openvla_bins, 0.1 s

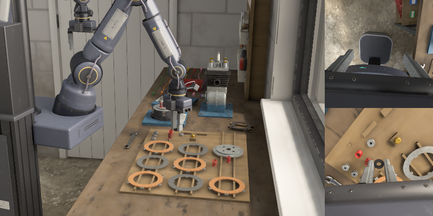R 55 72 1729, 0 95 31, 67 23 -70, 22. L -348 -266 2013, -1 95 31, 94 11 -31, 110. Base. Camera 668, 0 -95 -31

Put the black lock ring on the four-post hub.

126 116 142 128 125 127 28 128 128 128 128 128 128 255 128 128 128
